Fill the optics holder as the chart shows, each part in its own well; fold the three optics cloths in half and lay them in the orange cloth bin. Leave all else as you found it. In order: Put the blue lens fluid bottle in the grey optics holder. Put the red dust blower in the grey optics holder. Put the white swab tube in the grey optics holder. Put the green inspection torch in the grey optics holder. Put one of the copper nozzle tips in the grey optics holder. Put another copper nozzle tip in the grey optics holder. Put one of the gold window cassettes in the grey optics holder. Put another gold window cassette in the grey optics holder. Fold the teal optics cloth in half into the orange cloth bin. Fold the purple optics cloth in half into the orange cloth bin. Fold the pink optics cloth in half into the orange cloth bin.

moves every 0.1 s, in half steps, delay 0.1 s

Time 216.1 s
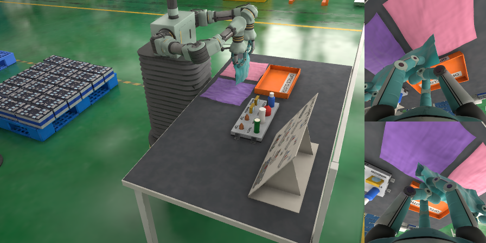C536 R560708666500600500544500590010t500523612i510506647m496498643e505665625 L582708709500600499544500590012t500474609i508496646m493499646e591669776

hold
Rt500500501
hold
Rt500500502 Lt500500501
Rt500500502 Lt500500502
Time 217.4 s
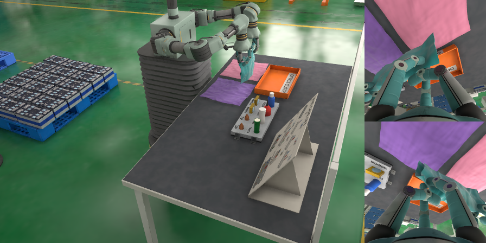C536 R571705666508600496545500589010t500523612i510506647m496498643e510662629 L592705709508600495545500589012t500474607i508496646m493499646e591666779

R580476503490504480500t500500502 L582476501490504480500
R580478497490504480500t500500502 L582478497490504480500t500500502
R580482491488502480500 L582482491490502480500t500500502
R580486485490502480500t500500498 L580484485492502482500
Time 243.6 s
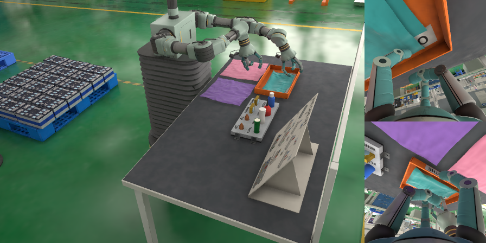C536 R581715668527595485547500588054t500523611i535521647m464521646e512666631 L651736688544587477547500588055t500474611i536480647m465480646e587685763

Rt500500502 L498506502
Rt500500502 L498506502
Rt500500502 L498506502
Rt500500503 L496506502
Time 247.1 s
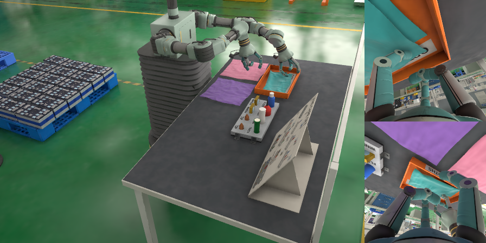C536 R581715668528595485547500588054t500523612i535521647m464521646e512666631 L648738693544587477547500588054t500474611i533480646m465480646e589687769

L498480502
L498474504
Rt500500501 L496470510
L496472518
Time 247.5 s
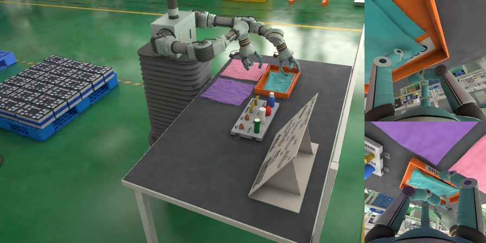C536 R582715668527595485547500588054t500523610i535521647m464521646e512666631 L648736693544587477547500588055t500474611i536480647m465480646e589685770

Rt500500501 L496478526498500498500
Rt500500502 L498484532
L498490536498500496500
Rt500500502 L496494536
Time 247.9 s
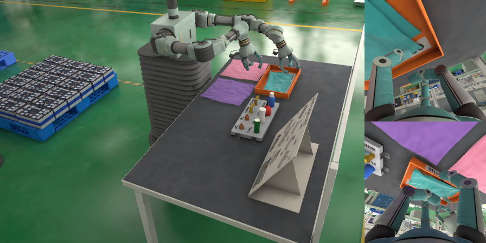C536 R581715668528595485547500588054t500523611i535521647m464521646e512666631 L648733696545586476547500588055t500474611i536480647m465480646e590684774

Rt500500502 L496496536498500496500
Rt500500503 L496502534
Rt500500503 L498510528
L498518522
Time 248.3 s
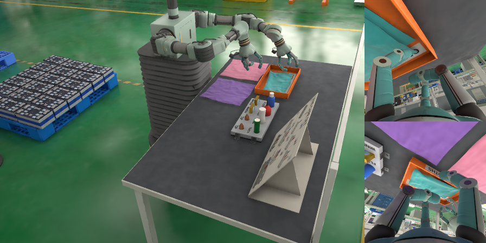C536 R582715668527595485547500588054t500523614i535521647m464521647e512666631 L648732701546585475547500588055t500474611i536480647m465480646e592684781

L498522512
Rt500500498 L498520506
L498518502
L498512502
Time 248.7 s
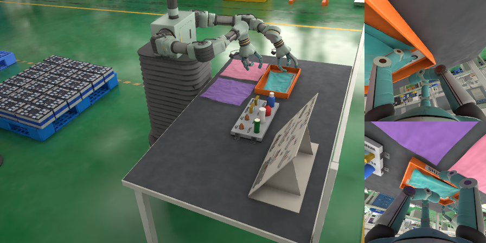C536 R582715668527595485547500588054t500523615i535521647m464521646e512666631 L648736704546585475547500588056t500474611i536480647m465480646e592687783

Rt500500498 L498508502
Rt500500497
hold
Rt500500497
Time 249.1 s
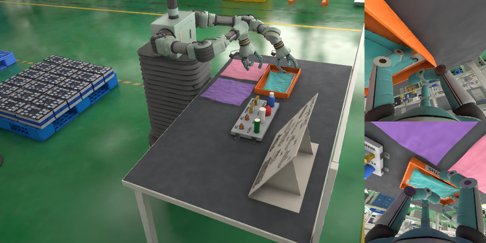C536 R581715668528595485547500588054t500523612i535521647m464521646e512666631 L648738704546585475547500588055t500474611i535480646m465480646e592688783

L498500500
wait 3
Rt500500501 L500500498
L504500496
Rt500500502 L506500494
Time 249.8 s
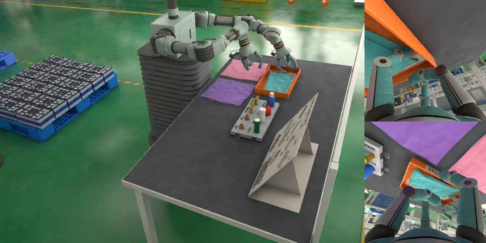C536 R581715668528595485547500588054t500523610i535521647m464521646e512666631 L648738704546585475547500588054t500474611i534480646m465480646e591688783

Rt500500502 L508500492
Rt500500502 L508500492
Rt500500502 L508498492
Rt500500502 L508498492
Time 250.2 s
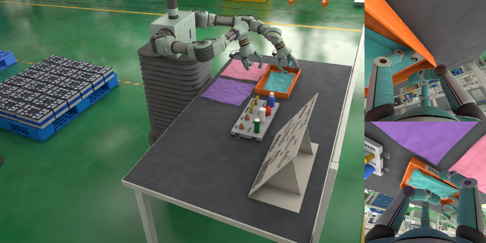C536 R581715668528595485547500588054t500523613i535521647m464521646e512666631 L650738703546585475547500588054t500474611i534480646m465480646e591688781

Rt500500503 L508498492
Rt500500503 L508498492
L508498492
L508498490
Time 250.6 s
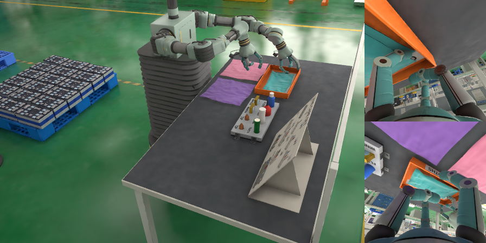C536 R581715668527595485547500588054t500523616i535521647m464521646e512666631 L651738702546585475547500588054t500474611i534480646m465480646e591688779

Rt500500498 L506500490
L506500492
L508498492
Rt500500498 L508498492
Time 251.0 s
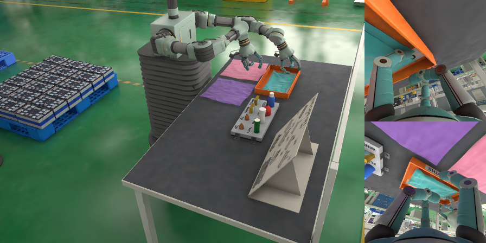C536 R581715668528595485547500588054t500523615i535521647m464521646e512666631 L652738700546585475547500588054t500474611i534480646m465480646e591688776

Rt500500497 L508498492
hold
Rt500500497
hold
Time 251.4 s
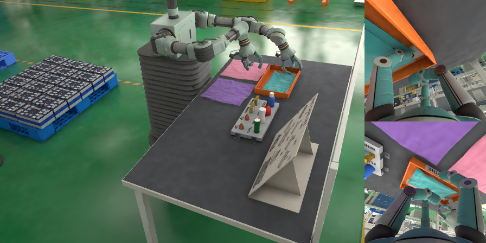C536 R581715668528595485547500588054t500523612i535521647m464521647e512666631 L654738699546585475547500588054t500474611i534480646m465480646e590688775

hold
hold
L502500498
Rt500500501 L504500496
L508498494
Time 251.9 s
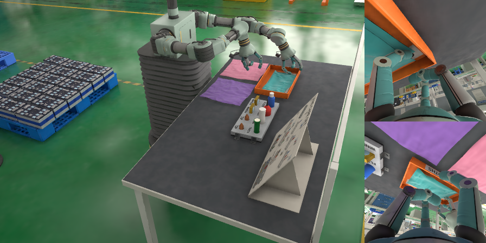C536 R581715668528595485547500588054t500523610i535521647m464521646e512666631 L654738699546585475547500588054t500474611i534480646m465480646e590688774

Rt500500502 L508498494
Rt500500502 L508498494
Rt500500502 L508498494
Rt500500502 L508498494
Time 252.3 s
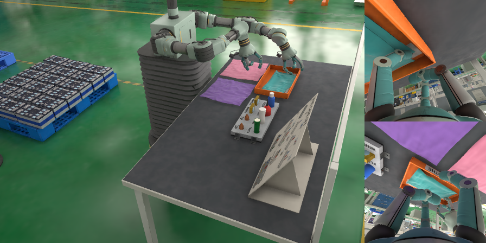C536 R581715668528595485547500588054t500523612i535521647m464521646e512666631 L656738698546585475547500588054t500474611i533480646m465480646e590688772

Rt500500502 L508498492
Rt500500503 L506498492
L506498492
L506498494
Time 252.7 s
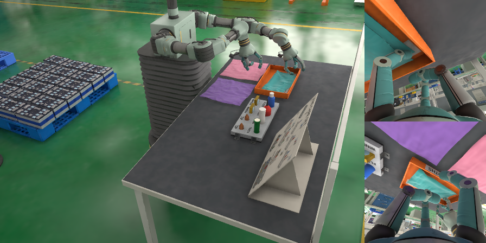C536 R581715668527595485547500588054t500524615i535521647m464521646e512666631 L657738697546585475547500588054t500474611i534480646m465480646e589687769

L508498494
Rt500500499 L508498494
Rt500500498 L508498492
L508498494
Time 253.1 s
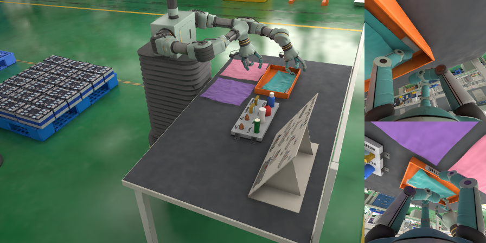C536 R581715668528595485547500588054t500523616i535521647m464521646e512666631 L659738696546585475547500588054t500474611i534480646m465480646e588687767

L506498494
hold
Rt500500497
hold
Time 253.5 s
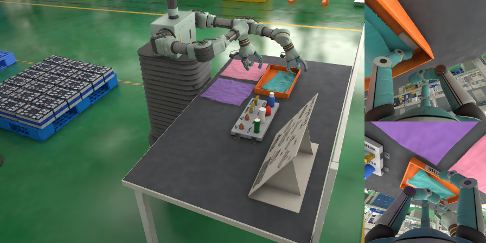C536 R581715668528595485547500588054t500523614i535521647m464521646e512666631 L660738694546585475547500588054t500474611i534480646m465480646e587687764

hold
hold
hold
L498492502
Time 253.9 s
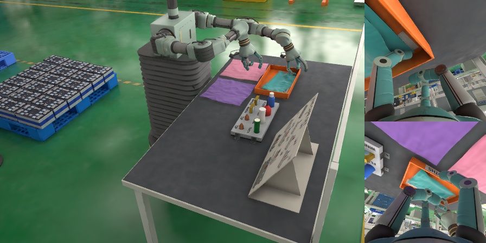C536 R581715668528595485547500588054t500523611i535521647m464521646e512666631 L660738694546585475547500588054t500474611i534480646m465480646e587687764

Rt500500501 L498482502
L498468504
Rt500500502 L496456506
L494444508
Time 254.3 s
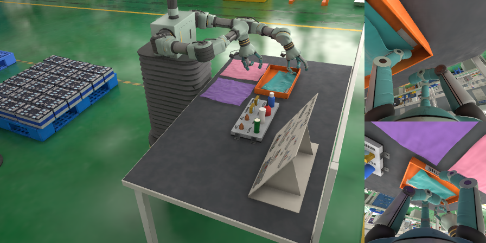C536 R582715668527595485547500588054t500524612i535521647m464521646e512666631 L660735695546585475547500588055t500474611i536480647m465480646e588685764

Rt500500502 L490434510
Rt500500502 L478436512500500502500
Rt500499503 L464442516502500504500
L450452520504500506500
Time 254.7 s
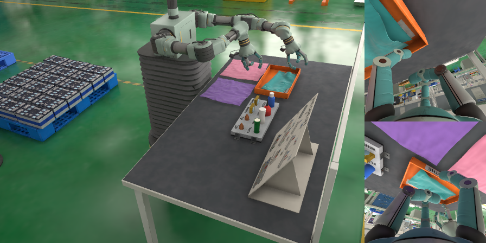C536 R581715668528595485547500588054t500523615i535521647m464521646e512666631 L658725696546585475547500588055t500474611i536480647m465480646e589680768

L442458519504500508500
Rt500500499 L438462521504500508500
Rt500501498 L436466521506500510500
Rt500501497 L436466521506500510500
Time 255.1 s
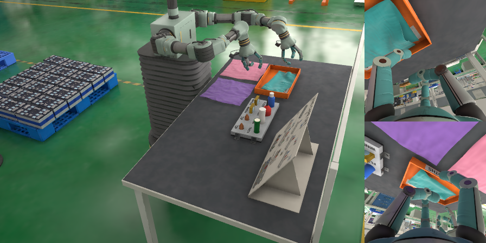C536 R581715668527595485547500588054t500523616i535521647m464521646e512666631 L649720699543588477547500588056t500474611i536480647m465480646e591675775

Rt500500497 L436468521506500510500
L440470519504500508500
Rt500499498 L448472518504500508500
Rt500500497 L456478516
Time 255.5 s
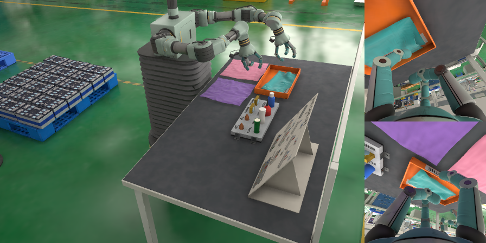C536 R581715668527595485547500588054t500523612i535521647m464521646e512666631 L640715702538590480547500588055t500474611i536480647m465480646e592671780

L466482512502500506500
L474486508
L482490506
Rt500500501 L488492504
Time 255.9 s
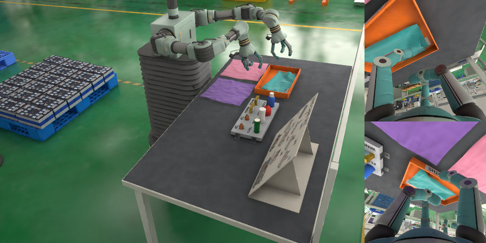C536 R582715668527595485547500588054t500523610i535521647m464521646e512666631 L635713704536591480547500588056t500474611i536480647m465480646e592670782

hold
Rt500500502
Rt500500502
Rt500500502
Rt500500502
R496498500t500500502 L496498500
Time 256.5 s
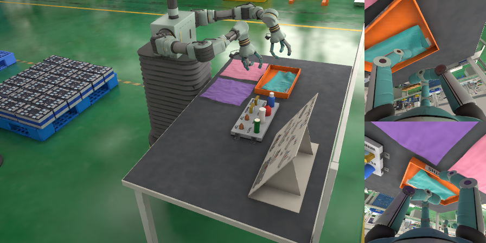C536 R582715668527595485547500588054t500523613i535521647m464521646e512666631 L635713704536591480547500588056t500474611i536480647m465480646e592669782

R490498496500500502500t500500503 L488498498502500502500
R480500490 L476500494
R468504482502502504500 L458502490504502506500
R458506476504502506500 L442502483504502506500
R448508470506502508500t500500499 L426504479506502510500
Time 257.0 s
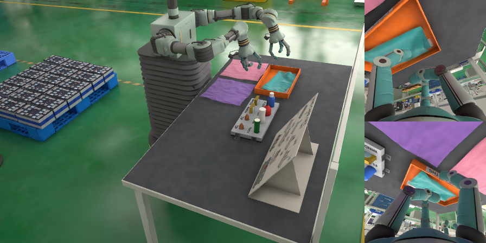C536 R579716666526595486547500588054t500523616i535521647m464521646e509666628 L631713703534592482547500588056t500474611i536480647m465480646e592669781

R438510463506502510500t500500498 L412506475508502512500
R432512459506502512500 L404508475508504512500
R426512455506502512500 L400508473508504514500
R424512455506502512500 L400508473508504514500
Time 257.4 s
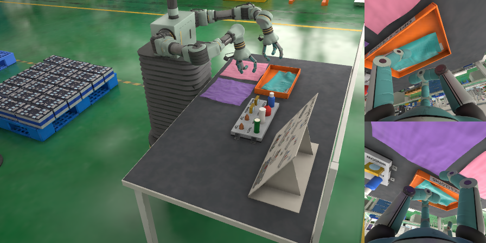C536 R569718660521597489548500588054t500523614i535521647m464521646e502667622 L618715699529595485549500587055t500474611i536480647m465480646e591668777

R422512453508504512500t500500497 L400508475508502514500
R422514455508504512500 L400510475508502514500
R422514455508504514500 L400510475508502514500
R424514455506502514500 L400510473508504514500
